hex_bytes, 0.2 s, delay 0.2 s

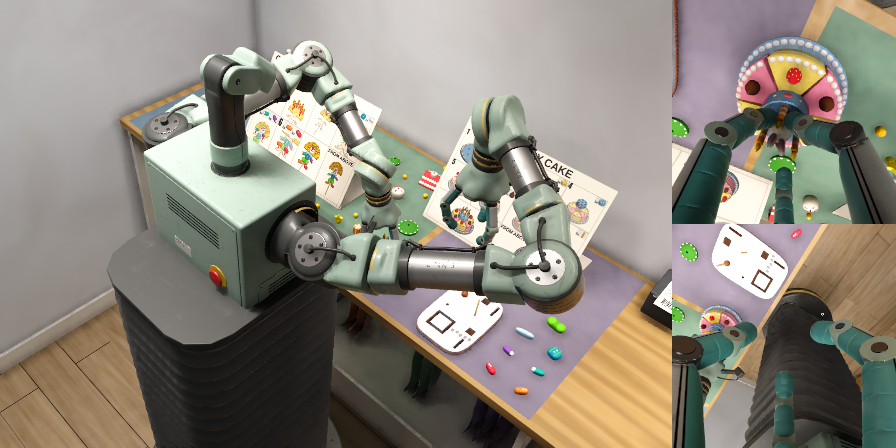R 294 846 911, 0 100 0, -66 0 -75, 53, tips 0 -35 147, 30 17 147, -30 18 146. L 168 1143 1151, 18 98 1, -97 18 -15, 43, tips 0 8 146, 12 -9 149, -56 -33 147. Base. Camera 2018, 3 68 73, 100 -4 0

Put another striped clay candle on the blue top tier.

800800800800800800A06800800800800800800800800800800800800800800800A498008267FF81D7FF7FF800800800800800800
